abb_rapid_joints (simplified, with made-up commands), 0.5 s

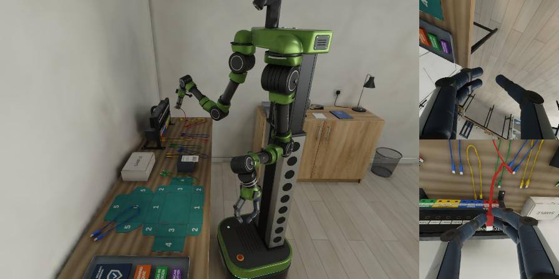R joints 51 19 107 -15 -86 -132, 431 -653 1101, 33 -2 -94, 11 99 2, 8, tips 0 -12 145, 12 12 146, -12 13 147. L joints 33 -23 128 -28 -111 -35, 282 427 961, 33 34 -88, -94 6 -33, 22, tips 0 20 146, 12 -19 147, -12 -19 147. Torso joints 746. Base. Camera 581 1077 1706, -20 -86 -46, -97 23 -1
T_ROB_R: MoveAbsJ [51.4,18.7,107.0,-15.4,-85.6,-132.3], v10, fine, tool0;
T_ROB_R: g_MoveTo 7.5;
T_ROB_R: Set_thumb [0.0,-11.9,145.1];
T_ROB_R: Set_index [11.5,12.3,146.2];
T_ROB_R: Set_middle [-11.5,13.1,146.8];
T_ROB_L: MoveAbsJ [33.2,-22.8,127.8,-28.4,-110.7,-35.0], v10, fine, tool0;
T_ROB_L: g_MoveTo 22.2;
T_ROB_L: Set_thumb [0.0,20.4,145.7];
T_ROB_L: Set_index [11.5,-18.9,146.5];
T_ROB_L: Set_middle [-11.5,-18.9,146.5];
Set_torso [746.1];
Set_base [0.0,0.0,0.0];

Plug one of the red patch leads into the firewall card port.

T_ROB_R: MoveAbsJ [45.1,19.5,84.8,-27.7,-73.8,-120.2], v300, fine, tool0;
T_ROB_R: g_MoveTo 0.0;
T_ROB_R: Set_thumb [0.0,-3.9,142.1];
T_ROB_R: Set_index [11.5,6.0,143.5];
T_ROB_R: Set_middle [-11.5,5.0,143.8];
T_ROB_L: MoveAbsJ [33.3,-22.8,127.9,-28.4,-110.6,-35.0], v10, fine, tool0;
T_ROB_L: g_MoveTo 21.8;
T_ROB_L: Set_thumb [0.0,20.0,145.8];
T_ROB_L: Set_index [11.5,-18.7,146.8];
T_ROB_L: Set_middle [-11.5,-18.7,146.8];
Set_base [0.1,0.2,0.0];
